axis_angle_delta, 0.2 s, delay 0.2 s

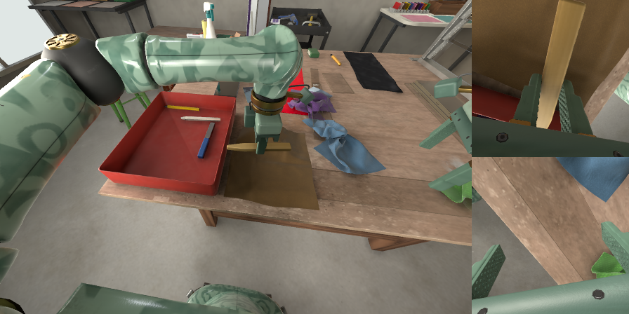R 467 -371 158, -1 -1 -100, 94 -34 -1, 110. L 505 -13 112, 0 0 -100, -99 -15 -1, 21. Base. Head 8 52. Camera 213 10 429, 61 9 -79, 14 -99 0

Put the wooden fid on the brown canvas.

right position: 0.0 0.0 0.0
left position: -0.5 -4.7 -5.7; rotation: -0.07 -0.04 -1.00 8.9; gripper: 1.5
base: 0.0 0.0 0.0
